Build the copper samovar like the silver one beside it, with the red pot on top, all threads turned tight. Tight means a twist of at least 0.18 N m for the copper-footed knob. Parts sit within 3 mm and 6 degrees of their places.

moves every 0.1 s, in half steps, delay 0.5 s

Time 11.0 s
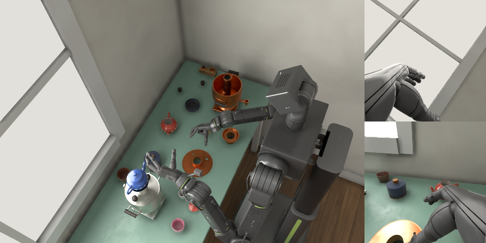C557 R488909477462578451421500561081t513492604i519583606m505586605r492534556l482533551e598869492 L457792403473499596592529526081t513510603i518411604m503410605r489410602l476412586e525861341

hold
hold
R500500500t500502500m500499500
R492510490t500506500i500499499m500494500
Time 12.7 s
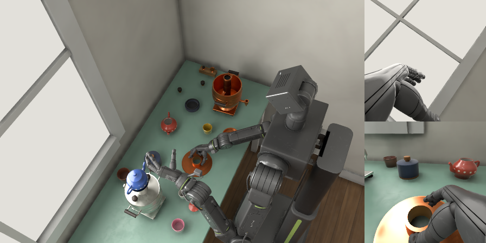C557 R483931463461577449420500561062t513504604i520586605m505572605r492534556l482533551e589872478 L457792403473499596592529526081t513510603i518411604m503410605r489410602l476412586e525861341

Rt502532495i499485503m500485496r500500497
Rt501528495i499488502m500483496l501500498
Rt501527494i500491500m499479494r500500498
Ri500493500m499478494r500500498l501500498
Rt501527494r500500498l500500498
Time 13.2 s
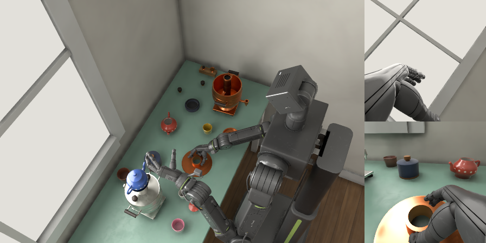C557 R483931463461577449421500561056t513508605i520582607m505570606r492534554l482533549e589872478 L457792403473499596592529526081t513510603i518411604m503410605r489410602l476412586e525861341

Ri500497500r500500498l500500498
hold
Rr500500498l500500498
hold
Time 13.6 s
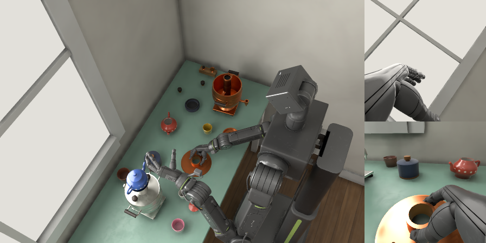C557 R483931463461577449421500561050t513510605i519573608m505571605r492534552l483533547e589872478 L457792403473499596592529526081t513510603i518411604m503410605r489410602l476412586e525861341

hold
R501478502t500527493r500501499l500501499
R503454508
R508424525e527496542
R517404543500498500500
R527392567t501527494r499501499l500501499
R533388584500496500500
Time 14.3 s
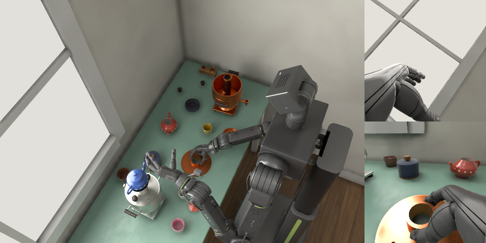C557 R483931463461577449421500561050t513510605i519573607m505571605r492533549l482533544e589872478 L457792403473499596592529526081t513510603i518411604m503410605r489410602l476412586e525861341

R539388595
R541390600498498501500
R541390602498502501500
R542392604498506501500
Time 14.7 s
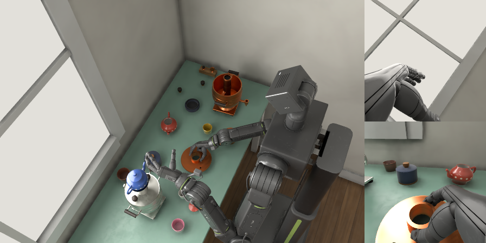C557 R484921467461577450421500561049t513511604i519574607m504571605r492534548l482534544e594871486 L456792403474499596592529526081t513510603i518411604m503410605r489410602l476412586e525861341

R544392603500512500500
R544394605501516502500
R546394605501520502500e545448565
R548396604501524502500e545448558
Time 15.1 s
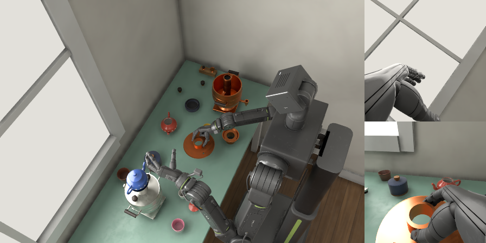C557 R489904482462577449420500560050t512511604i519574607m504571605r491535547l482535543e601865501 L457792404474499596592529526081t513510603i518411604m503410605r489410602l476412586e525861341

R550398603500528500500e545450550
R553400605500534500500e543452540
R555404606500540500500e543456532
R559408605500544500500e542462524
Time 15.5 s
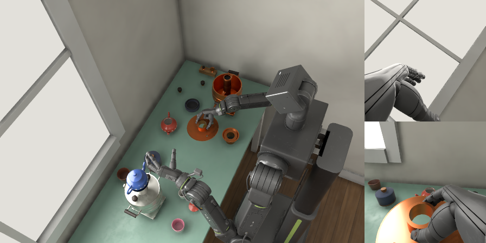C557 R496887498459577451424500565050t512511604i519574607m504571605r491535547l482535543e608858512 L457792404474499596592529526081t513510603i518411604m503410605r489410602l476412586e525861341

R561416604503548501500e539468516
R565426603503550501500e537474510
R569442603503552501500e537480502
R573460602500552500500e539486495
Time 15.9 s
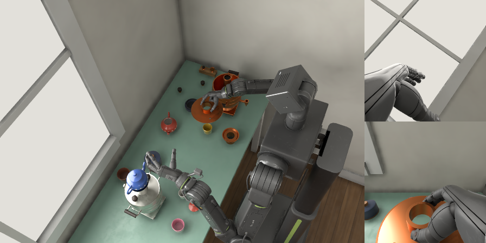C557 R503872515452577458435500576050t512511604i519574607m504571605r491535547l482535543e616850520 L457792404474499596592529526081t513510603i518411604m503410605r489410602l476412586e525861341

R577484602500550500500e542492486
R580506599500546500500e545498476
R573522583502534499500e542502473
R560528564502524499500e535502473
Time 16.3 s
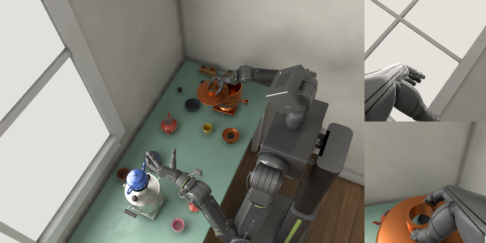C557 R512859532443577472456500590050t512511604i519574607m504571605r491535547l482535543e622846522 L457792404474499596592529526081t513510603i518411604m503410605r489410602l476412586e525861341

R539522540e523502481
Re511502490
hold
Rt500527494i499496500m501478494r500501499
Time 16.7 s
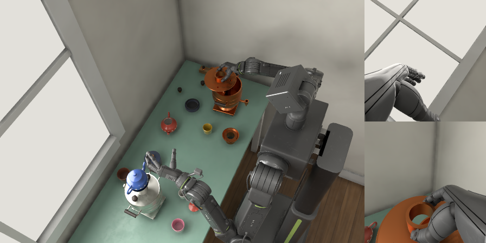C557 R523857548437577487480500598050t512511604i519574607m504571605r491535547l482535543e629845519 L457792404474499596592529526081t513510603i518411604m503410605r489410602l476412586e525861341

hold
hold
R504496499
hold
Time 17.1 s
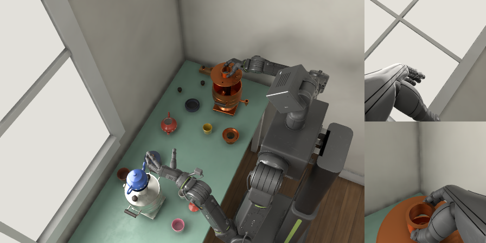C557 R529861555437577492487500599050t512511604i519574607m504571605r491535547l482535543e632845517 L457792404473499596592529526081t513510603i518411604m503410605r489410602l476412586e525861341

R503500497
R504506494
R504510492501500502500
R506512492
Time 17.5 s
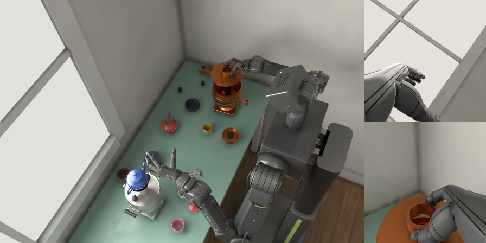C557 R529861555437577492487499599049t511510604i519573607m505572605r491536547l482535543e632845516 L457792404473499596592529526081t513510603i518411604m503410605r489410602l476412586e525861341

R506510494499500503500
R506510494
R504508494t503527494
R502508495
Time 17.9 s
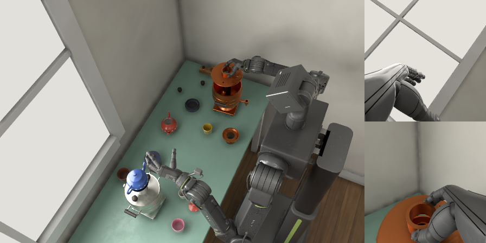C557 R529862554437577492488499599049t511510604i519573607m505572605r491536547l482535543e632846516 L457792404473499596592529526081t513510603i518411604m503410605r489410602l476412586e525861341

R503506497
hold
R503502497
R501502497
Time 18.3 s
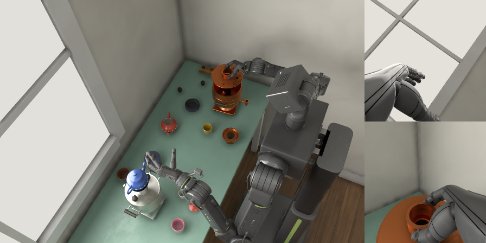C557 R530864554436576492488500599049t511510604i519573607m505572605r491536547l482535543e633847514 L457792404473499596592529526081t513510603i518411604m503410605r489410602l476412586e525861341

R501504497
hold
R502506499
R503508497
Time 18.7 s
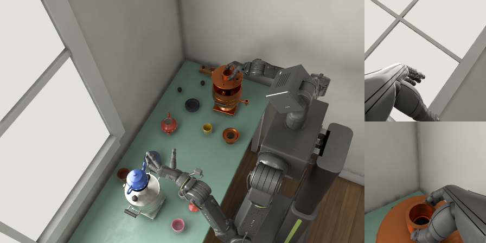C557 R530865554436576492488500599049t512510604i519573607m505572605r491536547l482535543e633847513 L457792404473499596592529526081t513510603i518411604m503410605r489410602l476412586e525861341

R503512497
R503512497
R502512499
R502512499
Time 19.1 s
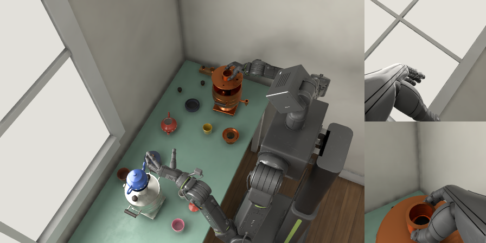C557 R530866554436576492488500599049t512510604i519573607m505572605r491536547l482535543e633848513 L457792404473499596592529526081t513510603i518411604m503410605r489410602l476412586e525861341

R501512497
R501512497e501502497
R501512497e501502497
R502512499e501502497
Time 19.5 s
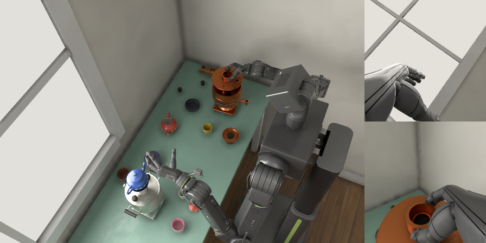C557 R530869554436576492488500599049t512510604i519573607m505571605r491536547l482535543e633849512 L457792404473499596592529526081t513510603i518411604m503410605r489410602l476412586e525861341

R502512499e501504496
R502512499e500504494
R502514499e500506494
R501514497e500506494
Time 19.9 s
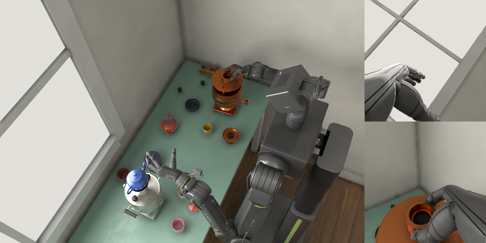C557 R530871554436576492488500599049t512510604i519573607m505571605r491536547l482535543e633849511 L457792404473499596592529526081t513510603i518411604m503410605r489410602l476412586e525861341

R501514497e500506494
R502512499e500504494
R502510499e499504496
R502508499e499502498
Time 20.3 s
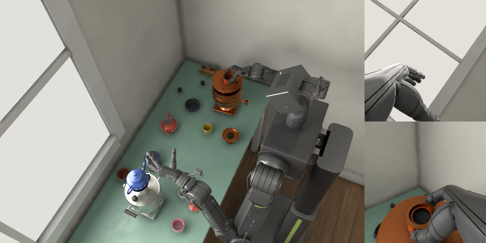C557 R530874554436576492488500599049t512510604i519573607m505571605r491536547l482535543e633850510 L457792404473499596592529526081t513510603i518411604m503410605r489410602l476412586e525861341

R502506499e499502498
R502504499e499502498
Re499502498
R502502499
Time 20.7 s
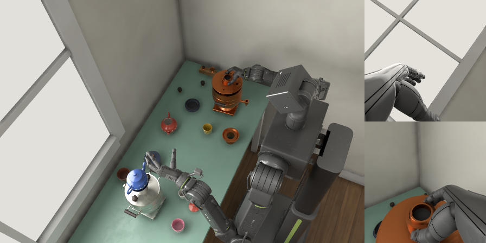C557 R530876553436576492487500599049t512510604i519573607m505571605r491536547l482535543e633851509 L457792404473499596592529526081t513510603i518411604m503410605r489410602l476412586e525861341

R502506499
R501510497
R501512497
R502512499
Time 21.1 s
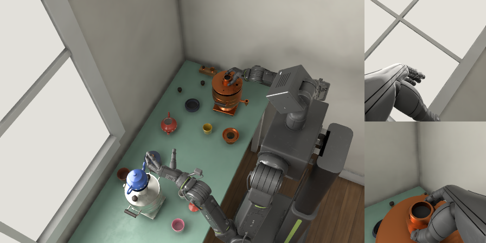C557 R530877554436576492488500599049t512510604i519573607m505571605r491536547l482535543e633851509 L457792404473499596592529526081t513510603i518411604m503410605r489410602l476412586e525861341

R502510499
R502508499
R502506499
hold
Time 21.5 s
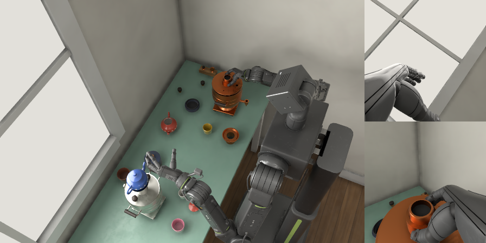C557 R530879553436576492487500599049t512510604i519573607m505571605r491536547l482535543e633852508 L457792404473499596592529526081t513510603i518411604m503410605r489410602l476412586e525861341

R502500499
hold
hold
R501500497t502524495m500481495
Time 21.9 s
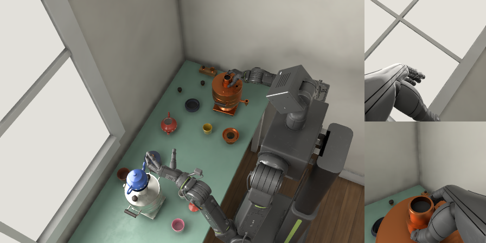C557 R530881554436576492488500599049t512510604i519573607m505571605r491536547l482535543e632852508 L457792404473499596592529526081t513510603i518411604m503410605r489410602l476412586e525861341

Rt501510499i500499500m500492499
Rt500499500i500501500m500500501
Rt500499500m500501500
Rt500498500i500502501m500501500
Rt500498500i500502501m500502500
Rt500496500i500504500m500504500
Rt500487499i500508498m500510499r500500501l500499501
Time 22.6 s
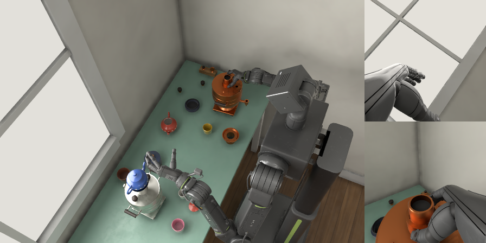C557 R530881554436576492488500599052t512509604i519574607m505573606r491536547l482535543e632853507 L457792404473499596592529526081t513510603i518411604m503410605r489410602l476412586e525861341

Rt500488500i501511497m500508499r500498505l500498505
R502498499t501492500i501511497r500499504l500499504
Ri501507498m500501500r500499506
Rl501500504
Rt500501500r500499504
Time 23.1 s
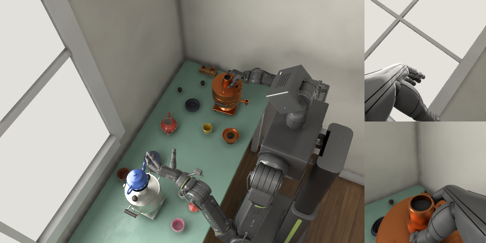C557 R530881553436576492488500599059t512505604i519578607m505576606r491536547l482535543e632853507 L457792404473499596592529526081t513510603i518411604m503410605r489410602l476412586e525861341

Rr500500502l501499502
Ri500499500r500500501l500500501
R508490499i500498501
R519480500i500497501e519484506
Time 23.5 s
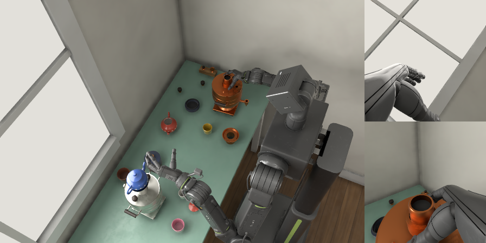C557 R530881553436576492488500599078t513495604i520588605m505583605r491534552l481534547e632853507 L457792404473499596592529526081t513510603i518411604m503410605r489410602l476412586e525861341

R535466503i500497500e534472507
R547456503i500496500e546462505
R552456503e547462501
R547460503e542466498
R532472502e529476499
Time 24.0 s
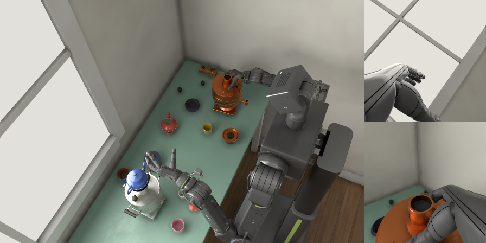C557 R530881554436576492488500599076t513496604i520587605m505583605r491534555l482533550e633852508 L457792404473499596592529526081t513510603i518411604m503410605r489410602l476412586e525861341

Re517486500
hold
hold
R502498499
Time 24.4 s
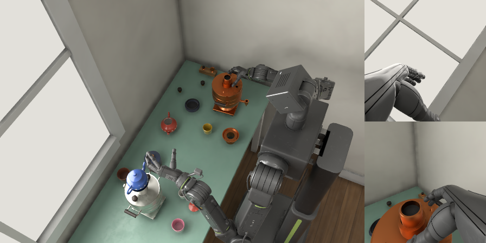C557 R537875554436576492488500599074t513496604i520583605m505583605r491534555l482533550e640846508 L457792404474499596592529526081t513510603i518411604m503410605r489410602l476412586e525861341

hold
Rt500502500i500498500m500498500
R500484506t500508500i500492500m500493500
R497464516502500499500t500512500i500487500m500488500
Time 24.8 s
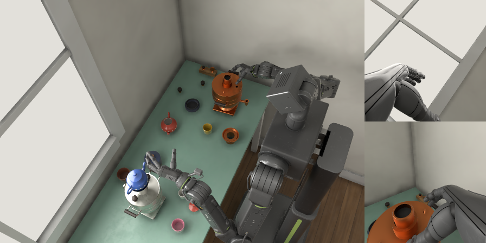C557 R540872555436576492487500599074t513496604i520583605m505583605r491534555l482533550e642844508 L457792404473499596592529526081t513510603i518411604m503410605r489410602l476412586e525861341

R493438528506500498500t500512500i500488500m500488500
R489418536511498494500t500512500i500488500m500488500e488460553
R485418530513496494500t500505500i500497500m500498500e487456555
R486430520514496491500t500499500i500499500m500499500
R488454508t500503500i500498500m500497500
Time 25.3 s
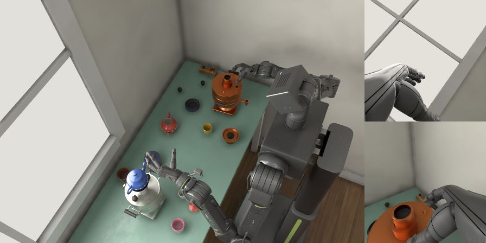C557 R540870556436576492488500599061t513503605i520575605m505576605r491534555l482533550e642844509 L457792404473499596592529526081t513510603i518411604m503410605r489410602l476412586e525861341

R494474502507498496500t500509499i500494500m500494499l501500499
Rt500501500i500499500m500499500l501500500
Rt500501500i500499500m500499500
hold
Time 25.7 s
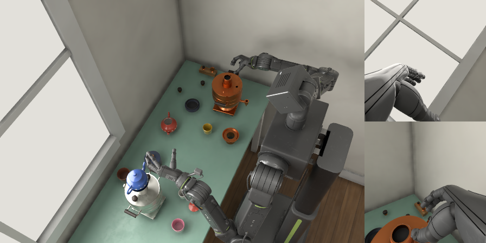C557 R538859561439579496486495599043t513512605i520567605m505568605r491534555l482533550e640838517 L457792404473499596592529526081t513510603i518411604m503410605r489410602l476412586e525861341

hold
Rm500499500
R501498497
hold
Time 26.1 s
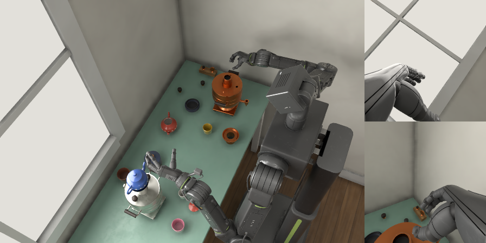C557 R537856561440580497485492599037t513515604i520564605m505565605r491534555l482533550e639836519 L457792404473499596592529526081t513510603i518411604m503410605r489410602l476412586e525861341

R501498496
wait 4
B505499500
B516496500
B529492500
B541488500
B549486499
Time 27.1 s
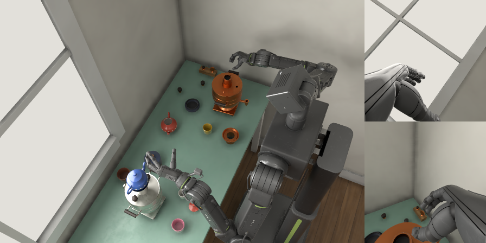C557 R537856561440580497485492599036t513515604i520563605m505564605r491534555l482533550e639836519 L457792404473499596592529526081t513510603i518411604m503410605r489410602l476412586e525861341

B554485499
B556485500
B553486500
B547487500
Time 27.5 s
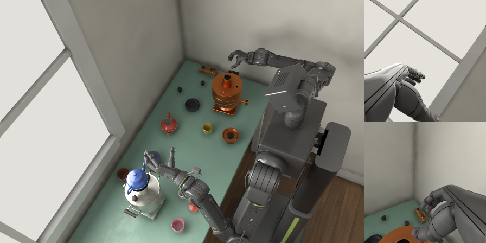C557 R532855565440580498485491598036t513515604i520563605m505564605r491534555l482533550e631836527 L452791408473498596592530526081t513510603i518411604m503410605r489410602l476412586e517861349

B538490500
B527493500
B513496500
hold
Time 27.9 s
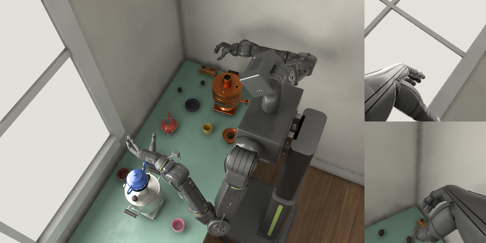C557 R513856583440580497485492599036t513515604i520563605m505564605r491534555l482533550e614836543 L433792426474499596592529526081t513510603i518411604m503410605r489410602l476412586e499861365

hold
hold
hold
hold
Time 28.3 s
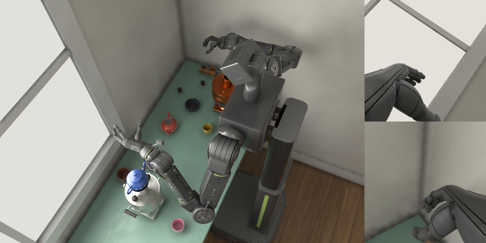C557 R502856594440580497485492599036t513515604i520563605m505564605r491534555l482533550e605836551 L421792437474499596592529525081t513510603i518411604m503410605r489410602l476412586e491861373

hold
hold
hold
hold
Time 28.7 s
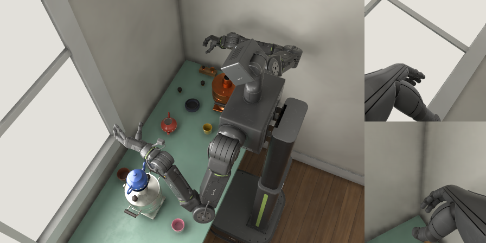C557 R503855592440580498485492599036t513515604i520563605m505564605r491534555l482533550e605836551 L423791435474498596592530526081t513510603i518411604m503410605r489410602l476412586e491861373

hold
hold
hold
hold
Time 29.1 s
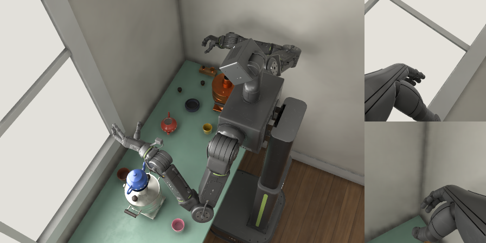C557 R502856593440580497485492599036t513515604i520563605m505564605r491534555l482533550e605836551 L422792436474499596592529526081t513510603i518411604m503410605r489410602l476412586e491861373

R496520499502496495500
R489546504507492489500
R477580514512484481500
R472604522517480475500
